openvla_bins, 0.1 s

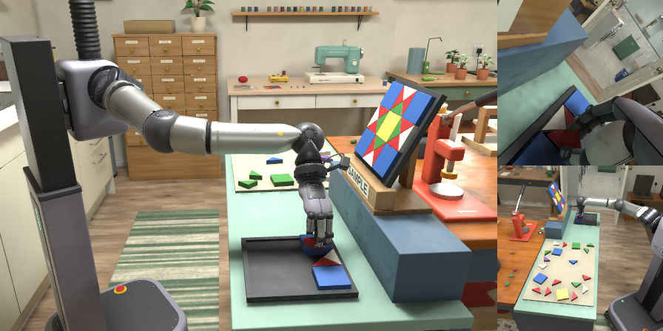R 140 146 787, 0 93 36, 8 36 -93, 18, tips 12 24 104, 20 53 105, 5 54 105, -8 36 46. Base. Camera 1269, 0 -93 -36

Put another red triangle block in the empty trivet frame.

128 128 128 128 128 128 8 128 128 128 128 128 128 128 128 128 128 128 128 128 128 128
